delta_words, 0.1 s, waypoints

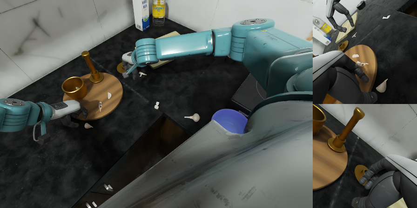R -108 495 478, -5 100 7, -57 -8 82, 30, tips 15 24 125, 21 70 126, 4 69 125. L -295 533 267, 1 100 1, -55 1 -84, 14, tips 15 -27 124, 15 -67 125, 6 -44 75. Base. Head -37 57. Camera 582, 0 84 54, 100 0 0

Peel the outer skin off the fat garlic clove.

R right 6 away 4 ccw 1 open 1t500500500i502501501m500500500 L right 5 down 3 near 1 tipaway 0 close 1t500500500i500501500m500500499 B500500500 E499500
